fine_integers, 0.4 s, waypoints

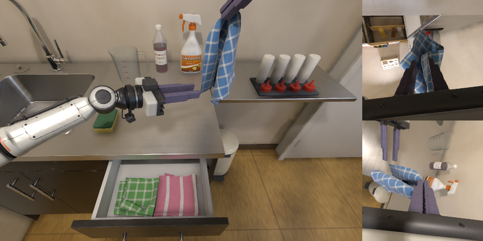R 604 -108 1268, 54 41 -74, 74 20 65, 2. L 583 -37 1058, 40 -90 -18, 91 41 0, 28. Base. Head 0 46. Camera 151 0 1370, 70 0 -72, 0 -100 0
60386,-10799,126833,15617,22437,10093,225,58277,-3695,105845,9924,15331,-8320,2846,0,0,0,8,8008

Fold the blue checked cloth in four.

60380,-10797,126839,15621,22434,10100,314,59111,-5333,105363,9914,15335,-8316,2846,22,-2,0,8,7992
